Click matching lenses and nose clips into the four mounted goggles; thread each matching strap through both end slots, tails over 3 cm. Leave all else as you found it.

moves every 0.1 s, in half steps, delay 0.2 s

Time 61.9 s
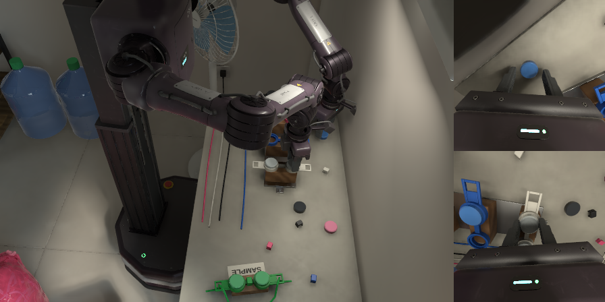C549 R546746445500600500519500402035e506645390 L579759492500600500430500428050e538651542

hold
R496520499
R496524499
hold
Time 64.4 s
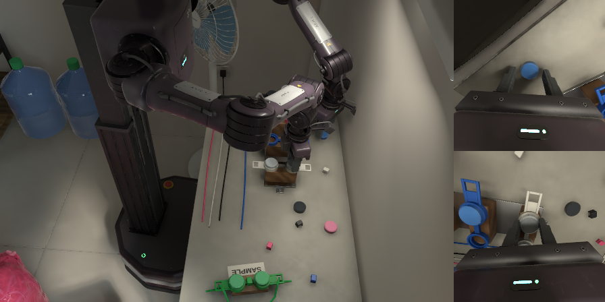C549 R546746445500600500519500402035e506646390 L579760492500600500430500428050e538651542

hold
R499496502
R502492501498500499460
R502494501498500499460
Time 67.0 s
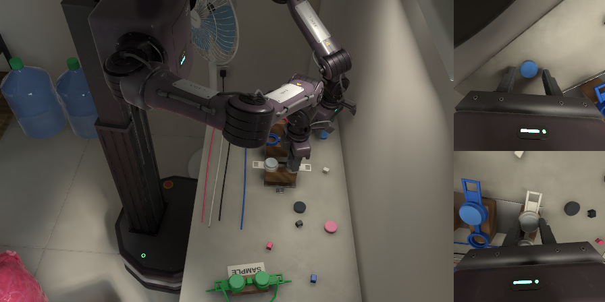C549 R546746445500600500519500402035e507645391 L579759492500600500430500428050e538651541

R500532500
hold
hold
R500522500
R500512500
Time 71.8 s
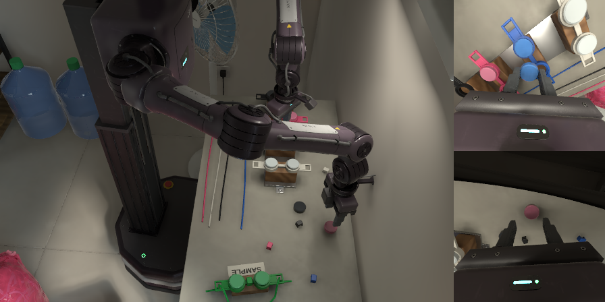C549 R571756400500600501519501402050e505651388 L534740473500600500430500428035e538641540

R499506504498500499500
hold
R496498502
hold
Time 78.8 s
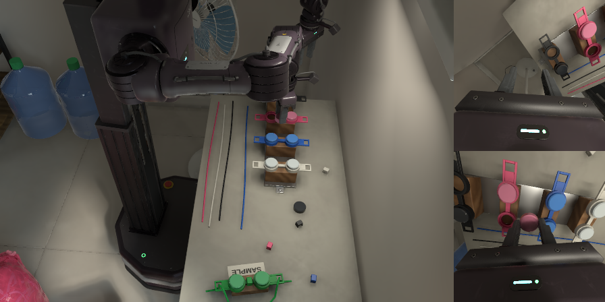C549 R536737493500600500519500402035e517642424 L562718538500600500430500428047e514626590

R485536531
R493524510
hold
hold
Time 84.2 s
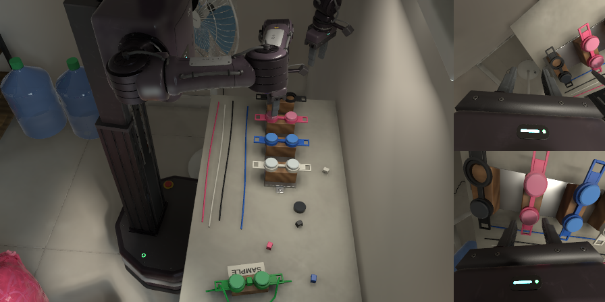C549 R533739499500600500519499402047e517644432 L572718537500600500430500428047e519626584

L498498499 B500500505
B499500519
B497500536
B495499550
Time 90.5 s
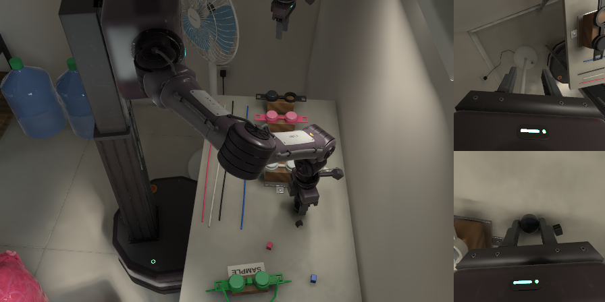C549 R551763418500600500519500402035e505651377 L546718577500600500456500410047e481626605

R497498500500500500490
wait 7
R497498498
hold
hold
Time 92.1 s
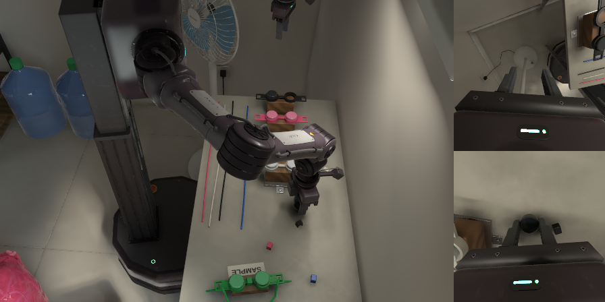C549 R551757418500600500519500402035e503649375 L546718577500600500456500410047e481626605

R498414545
R498428569
R501452589
R501474599
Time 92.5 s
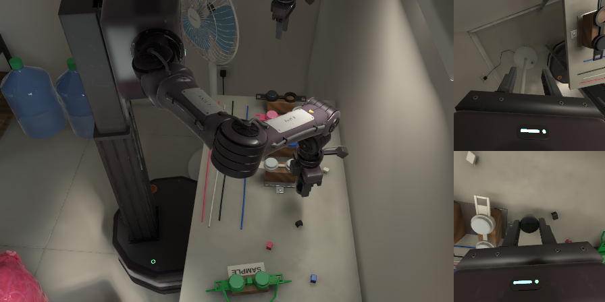C549 R550740425500600500519500402035e504644376 L546718577500600500456500410047e481626605

R498490604e561490566
R499496605e560492572
R498498604e557490582
R498500604e550482585
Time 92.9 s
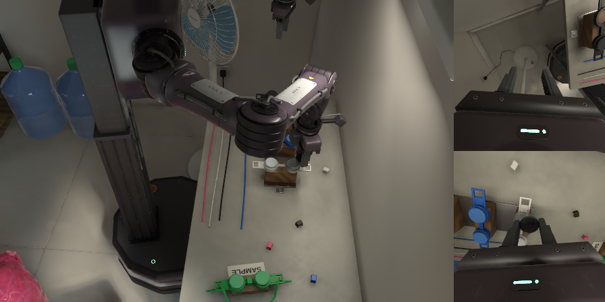C549 R551735450500600499519499402035e517642390 L546718577500600500456500410047e481625605

R500498603501500498500e544486590
R499498602
R499498605
R498498604
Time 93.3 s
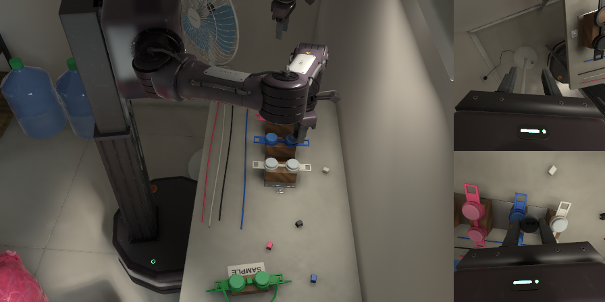C549 R551735473500600499519499402035e527639409 L546719577500600500456500410047e481626605

R499498602e519506594
R500498600e512502601
R499500602
R499504602
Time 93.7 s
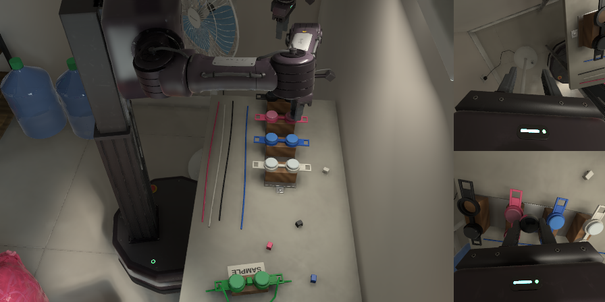C549 R552735494500600499519500402035e531640431 L546718577500600500456500410047e481626605

R500512598
R500520590
R499532560
R498536530
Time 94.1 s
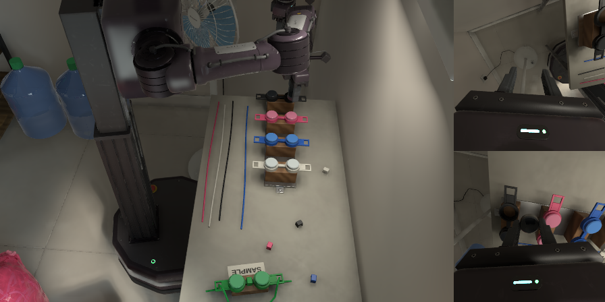C549 R552738519499600499519499402035e529645453 L546719577500600500456500410047e481626605

R499522509
R498506499
hold
hold
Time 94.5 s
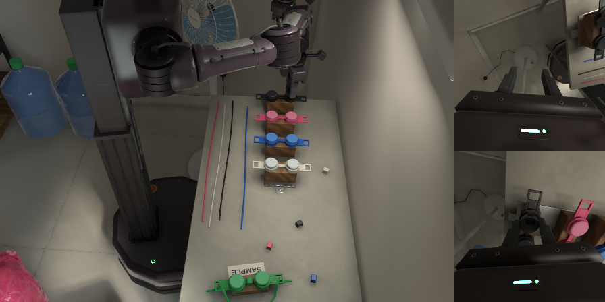C549 R552743524500600500519500402035e528649458 L546719577500600500456500410047e481626605

hold
hold
R499498494
hold
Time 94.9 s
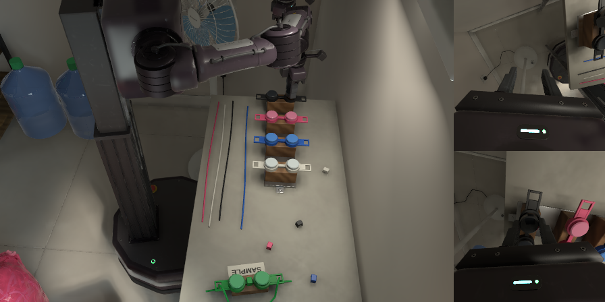C549 R552743524500600500519500402035e528649458 L546719577500600500456500410047e481626605

hold
hold
hold
R498502496
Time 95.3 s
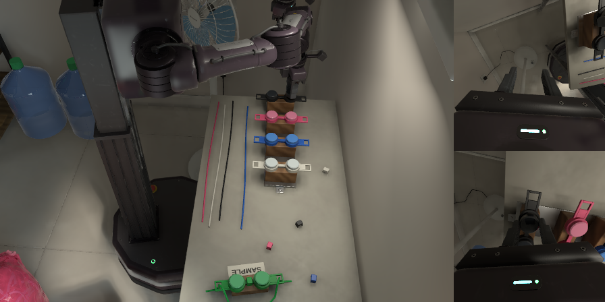C549 R552743523500600500519500402035e528649458 L546719577500600500456500410047e481626605

R498504496
R498506496
R497510498
R497516498e496508509
R497520498e496508512
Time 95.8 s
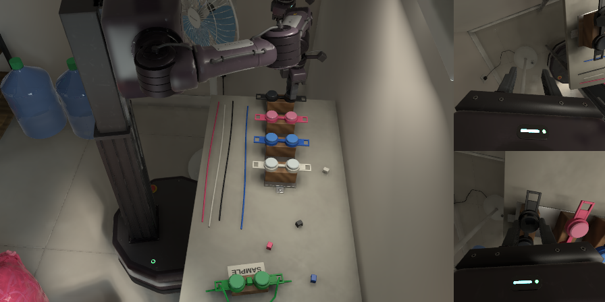C549 R552745523500600500519500402035e528650458 L546719577500600500456500410047e481626605

R497526498
R497536498
R497538498500500500500
hold
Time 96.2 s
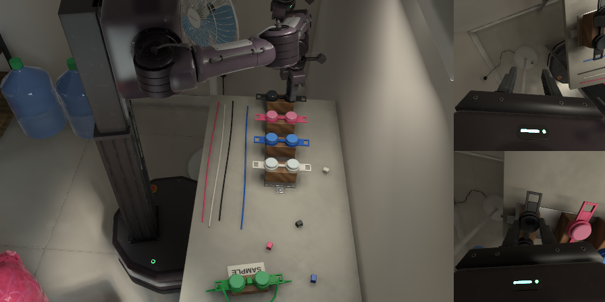C549 R552746523501600500519500402035e527650459 L545718577500600500456500410047e481626605

R496538495
hold
R496536495
R496524495
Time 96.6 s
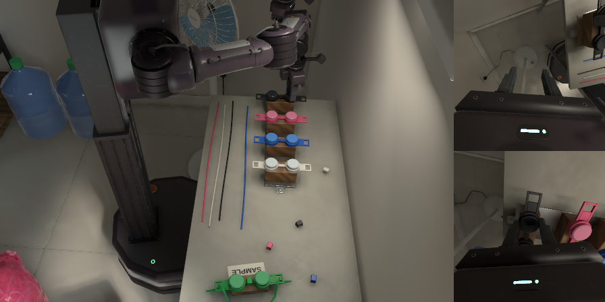C549 R552746523501600500519500402035e527650459 L545718577500600500456500410047e481626605

R495512497
R495504497
R495498497
R495496497
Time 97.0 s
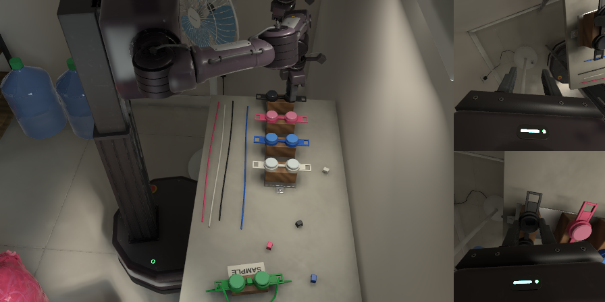C549 R552746523500600500519500402035e528650459 L546719577500600500456500410047e481626605

hold
hold
hold
R497496498500500500512
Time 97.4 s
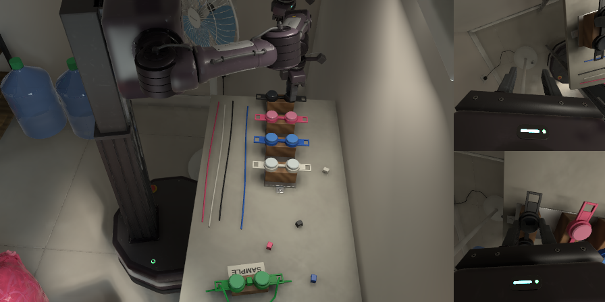C549 R552746523500600500519500402035e528650458 L546718577500600500456500410047e481626605

hold
hold
hold
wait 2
R498494496
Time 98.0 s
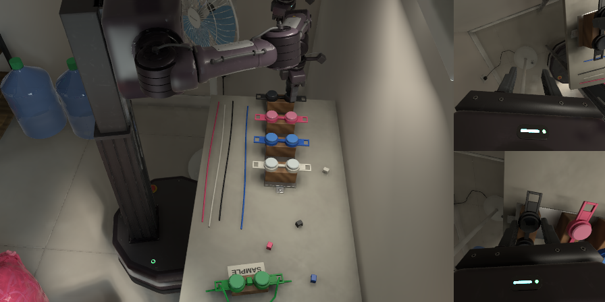C549 R552746524500600500519500402047e528649458 L546718577500600500456500410047e481626605

R501472491
R504452481500496500483
R514458449501486498500
R524474417501476498500e516472426
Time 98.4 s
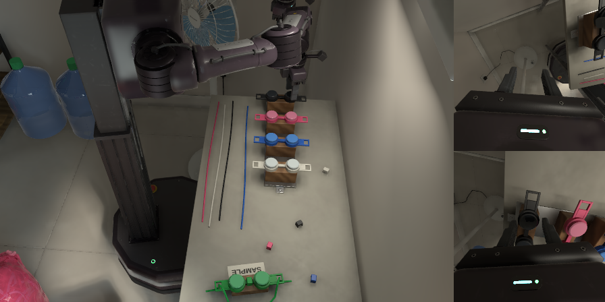C549 R553739521501600500522500402047e529646455 L546719577500600499456500410047e481626605

R530488399501472498500e512472418
R531498397501472498500e506480419
R531500397501474498500e501484420
R531498397501474498500
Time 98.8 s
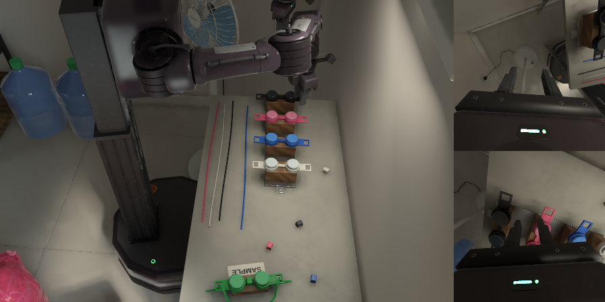C549 R559737502502600502539501408030e531640437 L546719577500600500456500410047e481626605

R531498397502472497500
R531500397502472497500
R531502397501472498500
R533508398501472498500e483492444
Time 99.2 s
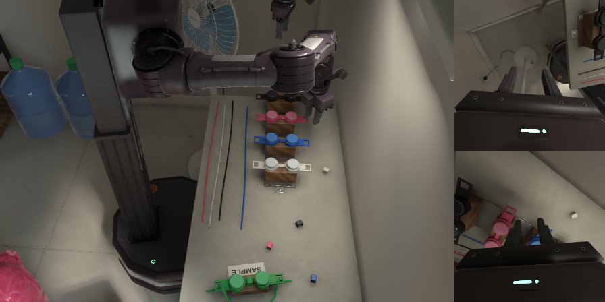C549 R567737476504600504560501420030e529637418 L546718577500600500456500410047e481626605

R531522404502470497500e485498455
R526540415502468497500
R517566434500468497500
R512582455500474497500e503554492
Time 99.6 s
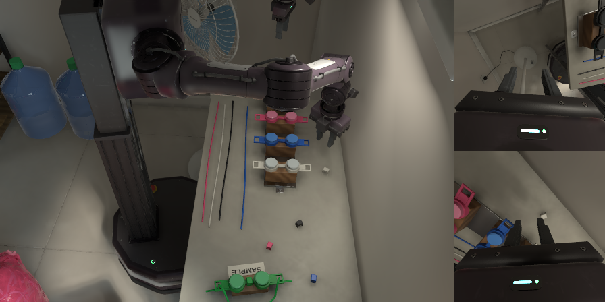C549 R574744456504600506577501436030e525637405 L546718577500600500456500410047e481626605

R507576476502480497500
R501556491501488498500
R498528499500494497500
hold
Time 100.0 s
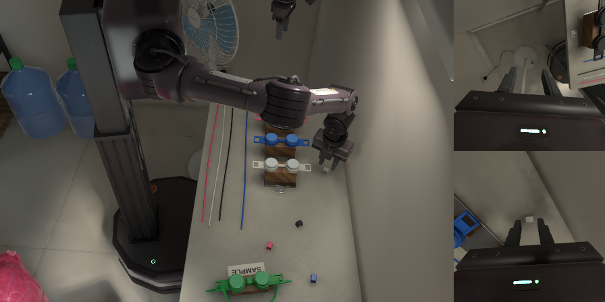C549 R576758452504600508584500446030e526647405 L546718577500600500456500410047e481626605

R497498500500500500500
R498498499
hold
hold
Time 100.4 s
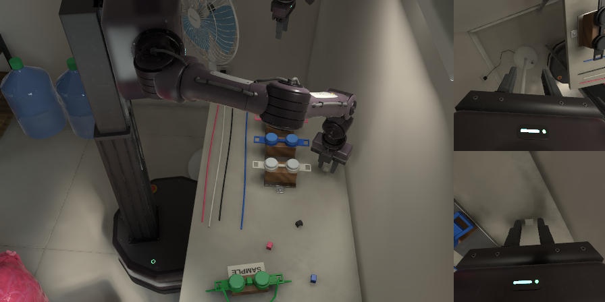C549 R575760452505600508585500447030e526648405 L546718577500600500456500410047e481626605

R497506500500498500500
R497512500500496500500
R498512499500496500500
R500510500
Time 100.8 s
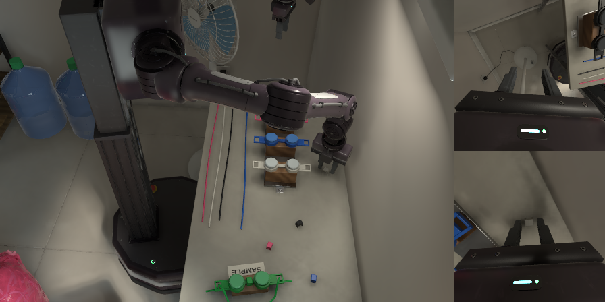C549 R575761452504600507586500449030e526648406 L546718577500600500456500410047e481626605

R500506500
hold
hold
R496498499500498500470
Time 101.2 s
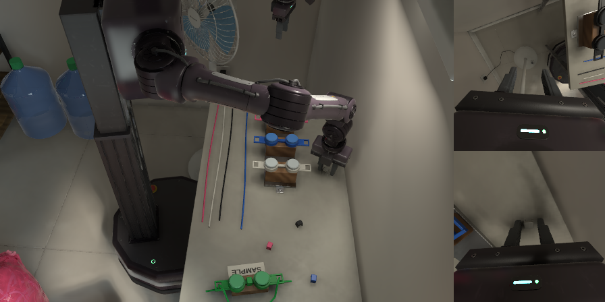C549 R576763452504600508586500449030e526649406 L546718577500600500456500410047e481626605

hold
hold
hold
hold
hold
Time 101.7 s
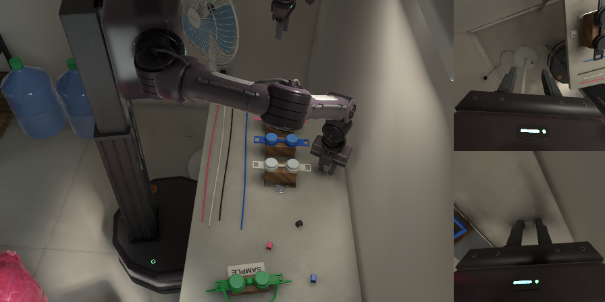C549 R575763452504600508587500450017e526649406 L546718577500600500456500410047e481626605

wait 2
R498486499500492500500
R498472499500482500500
R496460499500474500500e497488493
R494454498500468500500
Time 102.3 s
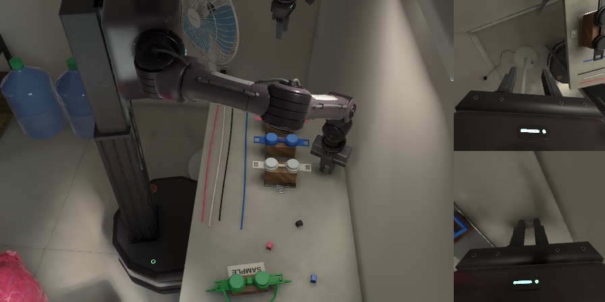C549 R576761452504600508589500454017e526647406 L546718577500600500456500410047e481626605

R492454497500466500500
R490456497500466500500
R487460498500466500500e494482491
R485464497500466500500e494488491
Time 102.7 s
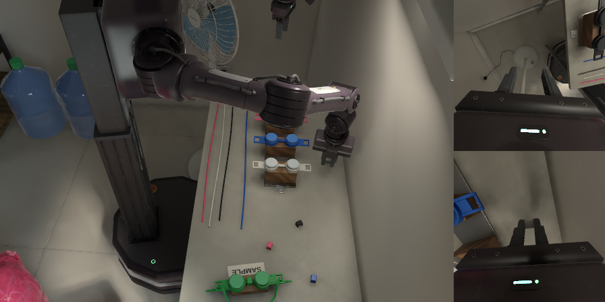C549 R575751452502600509597500477017e525642403 L546718577500600500456500410047e481626605

R482466497500466500500e494486491
R480468498500466500500e495482494
R478476497500466500500
R477480494499466502500
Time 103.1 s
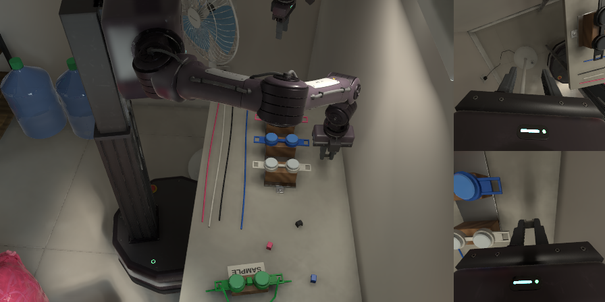C549 R572743452500600509600499503017e522638399 L546718577500600500456500410047e481626605

R476482495499466502500
R476484495500464500500e496498492
R473488493500464500500e493504485
R472490495500466500500
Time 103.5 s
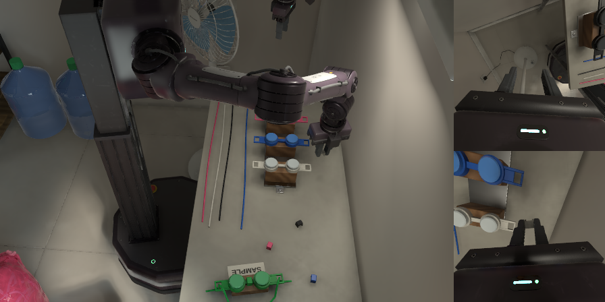C549 R567739451497600508595500530017e521636397 L546718577500600500456500410047e481626605

R470490494500466500500
R467492494500466500500
R467496494500466500500
R466498493500466500500e494502491
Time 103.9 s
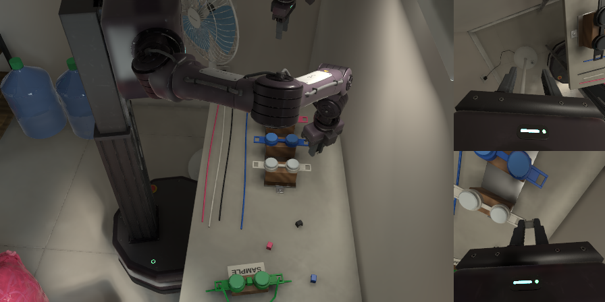C549 R560737450495600507582500557017e519634394 L546718577500600500456500410047e481626605

R466496493502466501500e492510484
R463498493502466501500e494510488
R463500493500466500500e494500491
R463500493500466500500
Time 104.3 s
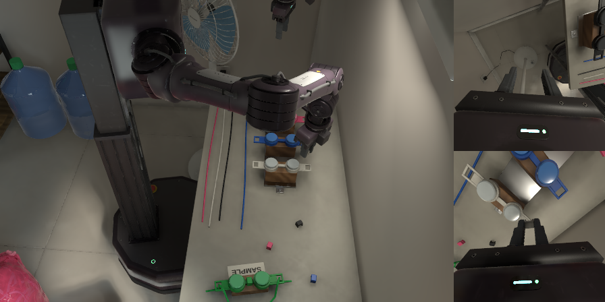C549 R554737448493600506567500575017e516635390 L546718577500600500456500410047e481626605

R466500493499466502500
R467500491500466500500
R469502492500466500500
R472506495500466500500
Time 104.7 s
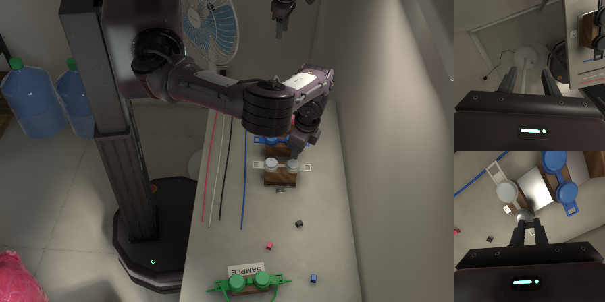C549 R546737447492600504544500590017e514634388 L546718577500600500456500410047e481626605

R472512495500466500500
R472518495500468500500
R479528495500474500500e504522498
R485534497500482500500
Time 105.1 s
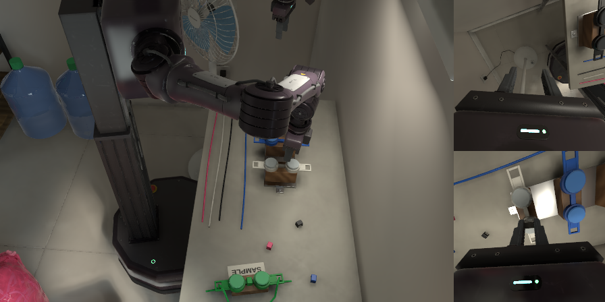C549 R539740446491600502517500599017e514635387 L546718577500600500456500410047e481626605

R492524497500490500500
hold
hold
hold
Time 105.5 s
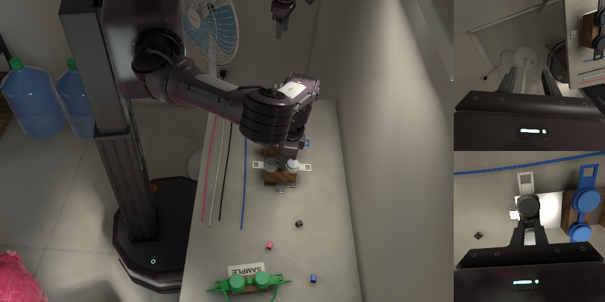C549 R538745445491600501507500600017e515638388 L546718577500600500456500410047e481626605

hold
hold
R499498502
hold
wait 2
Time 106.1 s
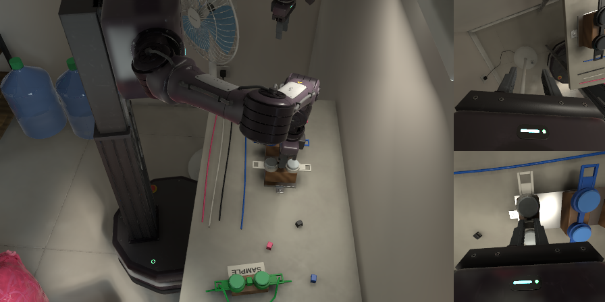C549 R538745446491600501508500600017e515638388 L546718577500600500456500410047e481626605

R498500499
R500502500500500497500
R500506500
R498508499
R498512499
R498514499
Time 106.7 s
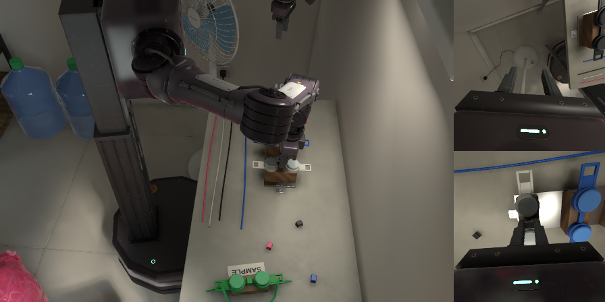C549 R538746446492600501508500600017e515639388 L546718577500600500456500410047e481626605

R497516500
R497520500
R496520499
R496520499
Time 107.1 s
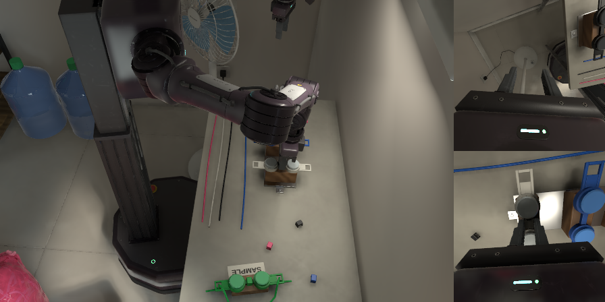C549 R538747446492600500508500600017e516640389 L545718577500600500456500410047e481626605

hold
hold
R496512499
R496506499
R497502500
